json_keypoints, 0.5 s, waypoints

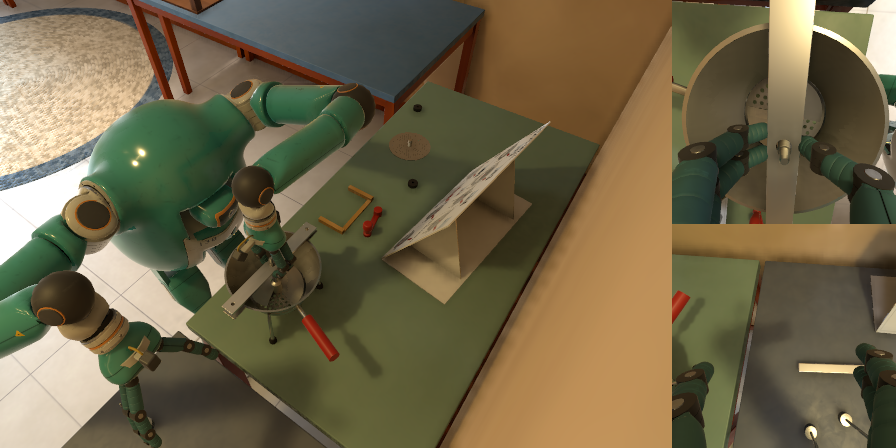R 497 -335 248, 51 11 -85, 21 -98 0, 126, tips 0 -75 146, 12 74 147, -12 74 147. L 389 -40 165, 1 0 -100, -100 -7 -1, 24, tips 0 21 145, 12 -20 146, -12 -20 146. Base. Camera 850 -355 967, -41 47 -78, 77 64 -2
{"right": {"points": [435.2, -347.3, 350.8, 481.1, -263.2, 248.1, 512.0, -406.0, 248.8], "thumb": [0.0, -75.0, 145.6], "index": [11.5, 73.7, 146.7], "middle": [-11.5, 73.7, 146.7]}, "left": {"points": [388.7, -39.3, 285.4, 367.4, -41.1, 165.3, 411.4, -38.2, 165.5], "thumb": [0.0, 20.8, 144.7], "index": [11.5, -20.4, 146.3], "middle": [-11.5, -20.5, 146.3]}, "base": [0.0, 0.0, 0.000]}

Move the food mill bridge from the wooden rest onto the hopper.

{"right": {"points": [435.2, -347.4, 350.7, 481.2, -263.2, 248.1, 512.0, -406.0, 248.8], "thumb": [0.0, -74.9, 145.6], "index": [11.5, 73.6, 146.8], "middle": [-11.5, 73.6, 146.8]}, "left": {"points": [388.5, -39.5, 273.4, 374.6, -40.7, 153.3, 403.8, -38.8, 153.4], "thumb": [0.0, 0.7, 136.7], "index": [11.5, -4.4, 140.5], "middle": [-11.5, -4.5, 140.4]}, "base": [0.0, 0.2, 0.000]}
